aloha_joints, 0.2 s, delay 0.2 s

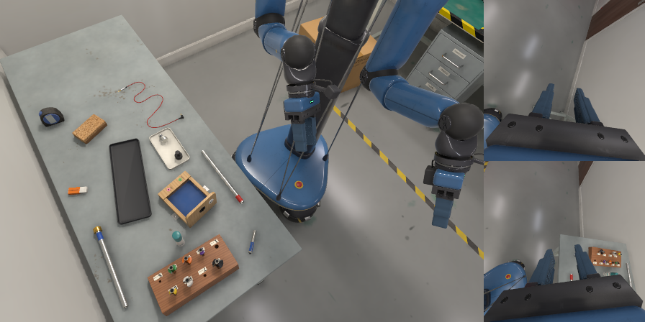R joints -49 7 116 5 -81 136, 405 189 331, 37 56 -74, 91 -6 41, 40. L joints 49 -7 132 0 -85 -136, 355 536 329, 43 49 -76, 89 -7 45, 40. Torso joints 845. Base. Camera 833 318 977, -38 -30 -88, -66 75 3
[0.863, -0.113, 2.303, 0.003, -1.479, -2.378, 0.42, -0.855, 0.126, 2.022, 0.088, -1.413, 2.370, 0.43, 0.845, 0.000, 0.000, 0.000]

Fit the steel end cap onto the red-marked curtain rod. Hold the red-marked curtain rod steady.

[0.875, -0.114, 2.302, 0.001, -1.470, -2.438, 0.42, -0.861, 0.139, 2.007, 0.096, -1.405, 2.348, 0.43, 0.845, 0.000, 0.000, 0.000]
